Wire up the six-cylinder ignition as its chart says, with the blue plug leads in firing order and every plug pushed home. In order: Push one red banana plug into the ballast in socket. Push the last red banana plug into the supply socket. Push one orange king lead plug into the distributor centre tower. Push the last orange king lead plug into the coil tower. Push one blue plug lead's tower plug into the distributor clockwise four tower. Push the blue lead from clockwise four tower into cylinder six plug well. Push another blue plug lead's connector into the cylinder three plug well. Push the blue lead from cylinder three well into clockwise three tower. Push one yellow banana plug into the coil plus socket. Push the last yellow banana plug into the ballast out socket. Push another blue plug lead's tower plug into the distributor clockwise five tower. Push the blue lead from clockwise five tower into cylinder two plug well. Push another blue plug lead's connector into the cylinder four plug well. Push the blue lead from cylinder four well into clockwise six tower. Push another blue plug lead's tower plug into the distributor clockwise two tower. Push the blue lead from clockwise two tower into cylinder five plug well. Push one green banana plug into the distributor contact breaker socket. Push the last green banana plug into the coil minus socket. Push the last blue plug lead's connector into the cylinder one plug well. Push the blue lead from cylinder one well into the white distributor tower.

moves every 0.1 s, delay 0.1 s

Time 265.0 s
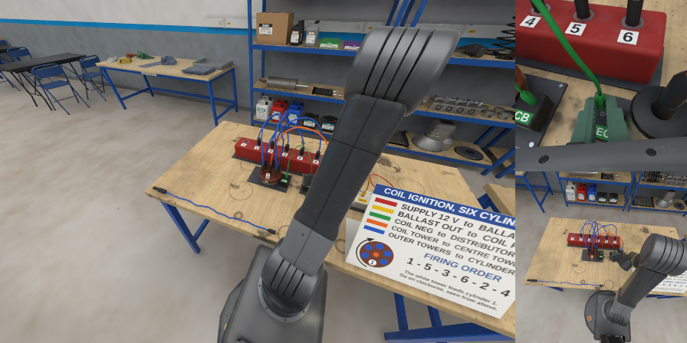C545 R561645390502563578600499498011e548518318 E522544

R499504500
R500508500501500499500
R500510499
R500509499
R499505499
R499502500500500500500
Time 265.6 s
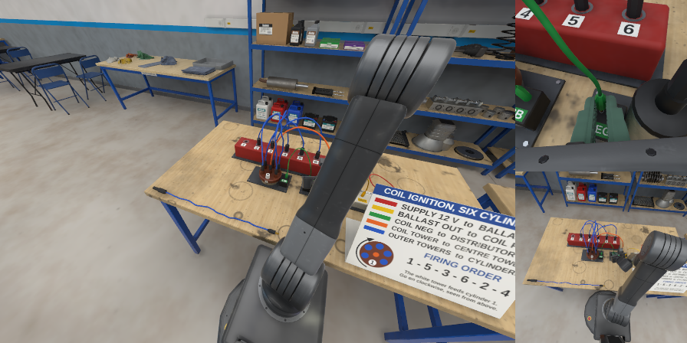C545 R561649390503563578600498498011e553521323 E522544

hold
hold
hold
R500505500
R500510500
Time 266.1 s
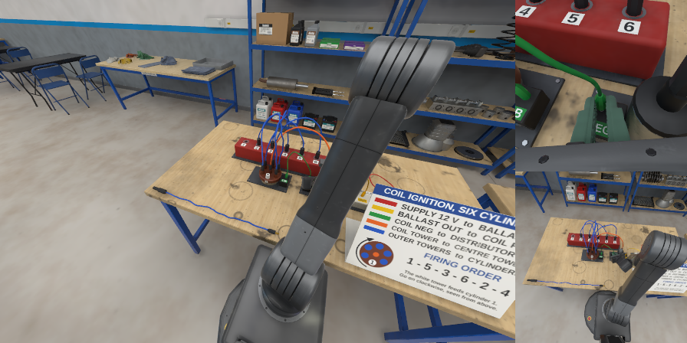C545 R561649390503562578600498498011e554521324 E522544

R499513500
R499513500
hold
hold
hold
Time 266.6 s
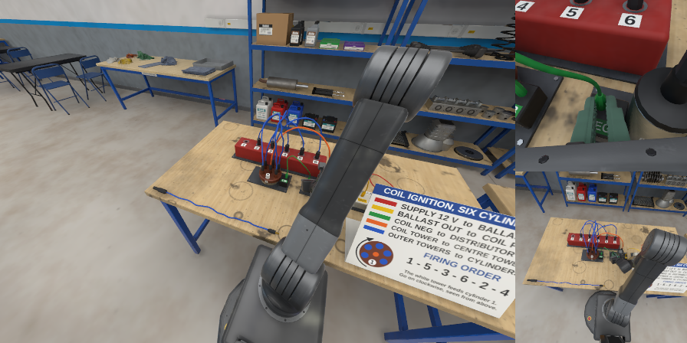C545 R561652390503560580600498498011e558524327 E522544

hold
hold
R499505500499500500500
R499501500500500500514
R499500500500500500508
hold
